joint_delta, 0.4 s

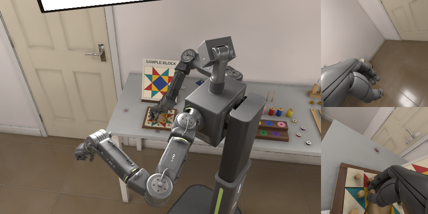R joints 90 18 -125 115 37 -75 122, 448 -34 29, 0 0 -100, 99 -10 0, 5, tips 12 30 105, 20 47 106, 5 47 105, -9 35 49, -18 35 44. L joints 106 114 -92 118 80 -68 17, 360 520 247, 1 0 -100, -98 -21 -1, 17, tips 13 -25 104, 20 -54 105, 5 -54 105, -8 -33 56, -18 -33 50. Torso joints 770. Base. Camera -379 920 1200, 48 -59 -65, -78 -63 -1

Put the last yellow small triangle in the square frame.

R499500500499499501499504t500497500i500502500m500502501r500500500l500499501 L500499500500500500500500t500501500i500499500m500500500r500500500l500500500 B500500500
